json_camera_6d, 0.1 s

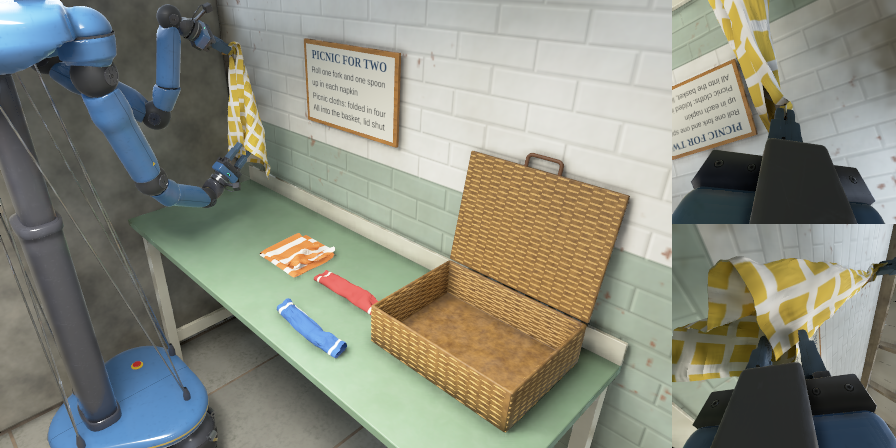R -347 -275 1940, 56 -81 17, -48 -49 -73, 40. L -380 -606 1802, 64 19 74, -38 -77 52, 3. Base. Camera 1772, -3 -88 -47
{"right": {"position": [-0.347, -0.275, 1.940], "rotation": [-0.672, -0.331, 0.662, -0.479, -0.487, -0.730], "gripper": 0.040}, "left": {"position": [-0.380, -0.606, 1.802], "rotation": [-0.667, 0.614, 0.421, -0.378, -0.766, 0.520], "gripper": 0.003}, "base": [0.000, 0.000, 0.000]}

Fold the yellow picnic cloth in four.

{"right": {"position": [-0.347, -0.276, 1.940], "rotation": [-0.673, -0.331, 0.662, -0.480, -0.486, -0.730], "gripper": 0.040}, "left": {"position": [-0.380, -0.606, 1.802], "rotation": [-0.666, 0.616, 0.421, -0.379, -0.766, 0.520], "gripper": 0.004}, "base": [0.000, 0.000, 0.000]}
